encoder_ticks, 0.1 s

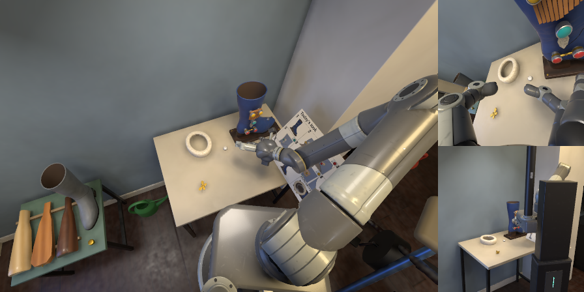R joints 45 60 23 131 -67 -51 135, 514 88 203, 49 74 -46, 43 -66 -62, 49, tips 0 -37 159, 30 124 157, 0 35 161, -30 124 157. Torso joints 891. Base. Head 5 59. Camera 8 162 1005, 51 5 -86, 9 -100 0
2560,2726,2311,3535,1285,1470,3584,49,0,-37,159,30,124,157,0,35,161,-30,124,157,891,0,0,2048,2105,2718

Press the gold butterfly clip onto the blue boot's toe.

2488,2696,2295,3540,1262,1531,3570,49,0,-37,159,30,124,157,0,35,161,-30,124,157,891,0,0,2048,2105,2718
